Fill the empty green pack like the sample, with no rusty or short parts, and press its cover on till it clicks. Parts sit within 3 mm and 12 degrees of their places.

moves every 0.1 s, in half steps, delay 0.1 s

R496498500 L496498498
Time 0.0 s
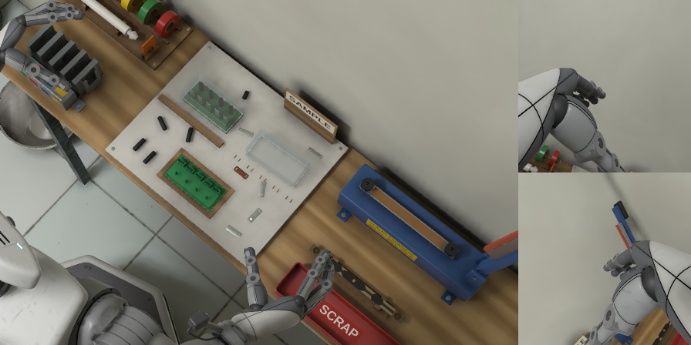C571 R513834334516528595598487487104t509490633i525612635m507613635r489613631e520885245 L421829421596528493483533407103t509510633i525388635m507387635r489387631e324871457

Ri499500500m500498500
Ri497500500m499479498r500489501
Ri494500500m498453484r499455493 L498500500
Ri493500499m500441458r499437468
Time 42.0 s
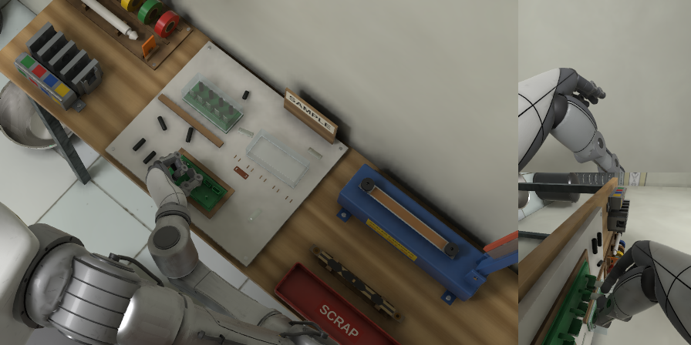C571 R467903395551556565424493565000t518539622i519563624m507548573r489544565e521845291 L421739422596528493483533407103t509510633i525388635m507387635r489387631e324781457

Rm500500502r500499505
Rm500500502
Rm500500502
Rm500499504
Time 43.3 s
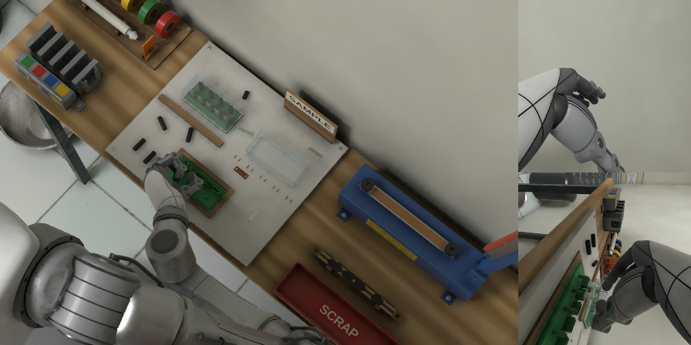C571 R467898391551556565427489568008t517533622i518568624m507547580r489543571e520844286 L421739422596528493483533407103t509510633i525388635m507387635r489387631e324781457

R517488474528544532500
R517494476530550536500
R517496478532552536500e440548462
R515496480532550536500
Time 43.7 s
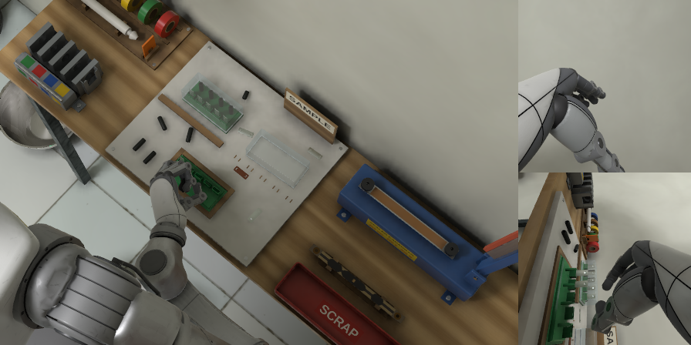C571 R471896385557558558459459582008t517533622i518568624m507547580r489543571e510852275 L421739421596528493483533407103t509510633i525388635m507387635r489387631e324781457

R514498482530550536500
R516498482530552536500
R516498482532552534500
R516500484532550534500e428544493
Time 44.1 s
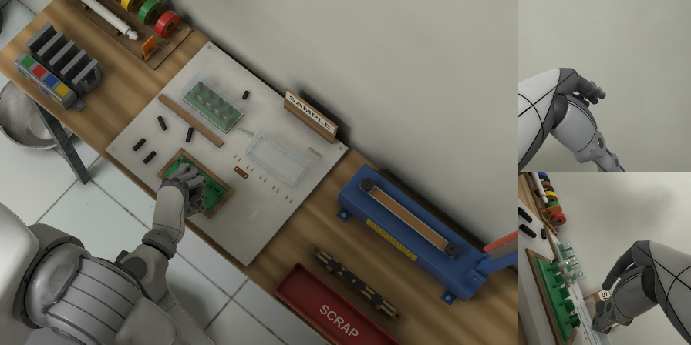C571 R475895381561562549503436577008t517533622i518568624m507547580r489543571e495861270 L421739422596528493483533407103t509510633i525388635m507387635r489387631e324781457

R516502484530550536500e428542499
R516500484530552536500e423540501
R516500484530552536500
R518502484530552536500
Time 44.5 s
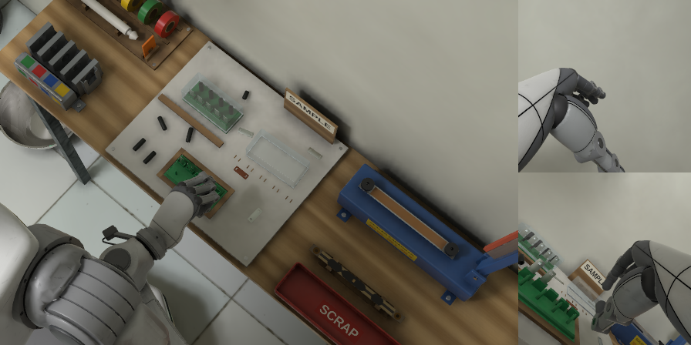C571 R479896378560568541546428551008t517533622i518568624m507547580r489543571e480869269 L421739422596528493483533407103t509510633i525388635m507387635r489387631e324781457

R518502482530552536500
R518502482530550536500
R518502482530550536500e429526518
R520504484530552536500e431524524
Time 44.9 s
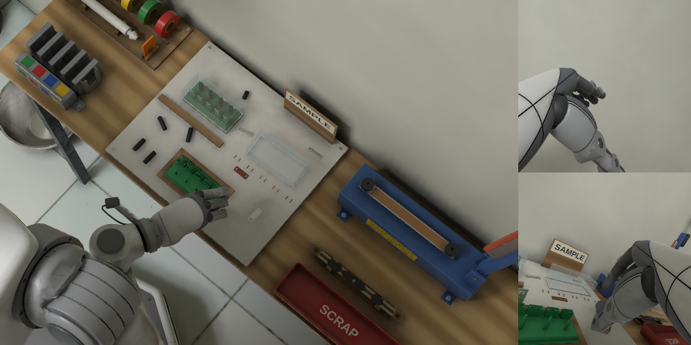C571 R483897374555575536577438513008t517533622i518568624m507547580r489543571e464875271 L421739422596528493483533407103t509510633i525388635m507387635r489387631e324781457

R520504484530552538500e428520526
R520504482530550538500e430518526
R520506482530550536500e434516528
R520508482528550536500e436514532
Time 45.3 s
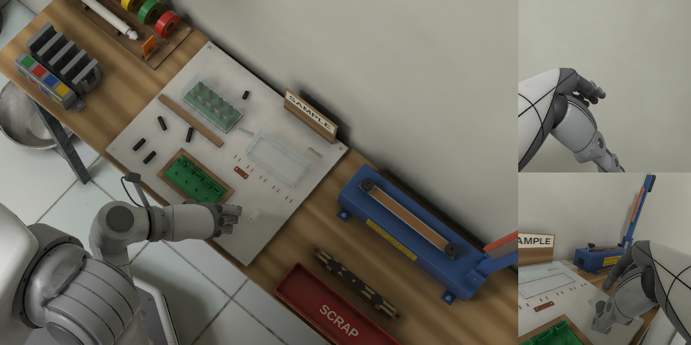C571 R487898371546581536588464470008t517533622i518568624m507547580r489543571e449878276 L421739422596528493483533407103t509510633i525388635m507387635r489387631e324781457

R520508482526546533500e444510533
R522510485525542529500e454508531
R522514487519532523500
R523518491512522516500
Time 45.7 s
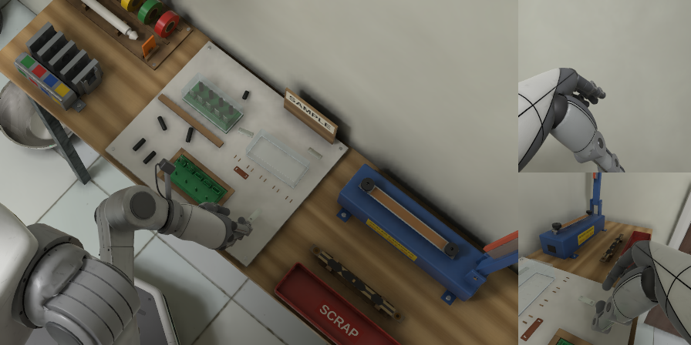C571 R492900368538584538578493438008t517533622i518568624m507547580r489543571e439880281 L421739422596528493483533407103t509510633i525388635m507387635r489387631e324781457

R519516494507514509500
R510508497
hold
hold
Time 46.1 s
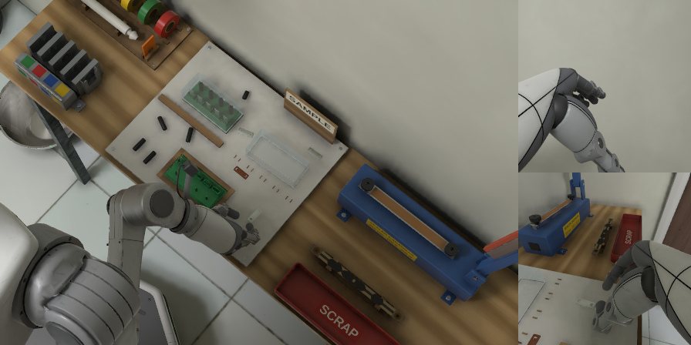C571 R495903367536585539573500431008t517533622i518568624m507547580r489543571e438880283 L421739422596528493483533407103t509510633i525388635m507387635r489387631e324781457

hold
R507512505
R514526514
R516532516498502500500
R515532512
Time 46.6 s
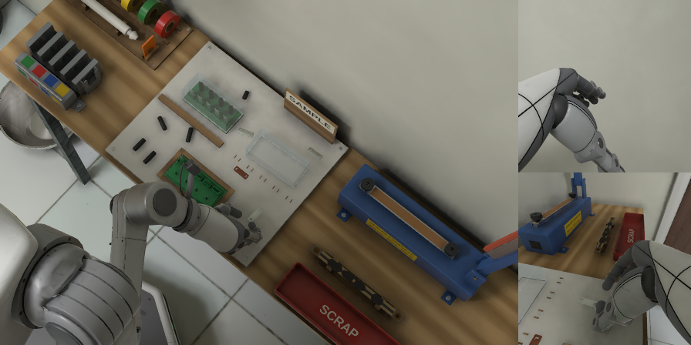C571 R497907369537585539573500431008t517533622i518568624m507547580r489543571e440881285 L421739422596528493483533407103t509510633i525388635m507387635r489387631e324781457

R509526507
R504518500e510502503
R500508498e508500501
hold
